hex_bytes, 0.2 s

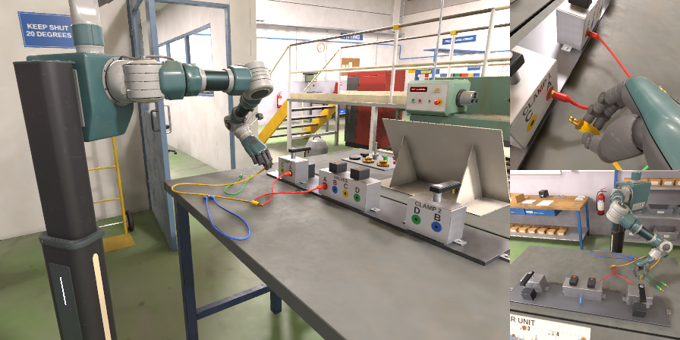R 40 329 1299, 32 92 22, 48 5 -88, 8, tips 15 36 124, 24 59 126, 6 59 125, -10 43 56, -22 42 51. Base. Camera 415, -1 26 97, 100 2 0

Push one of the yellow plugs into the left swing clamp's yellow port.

7FF7E08077F88007FDFFF80080080080080080080080080080080080080080080088188B7FA
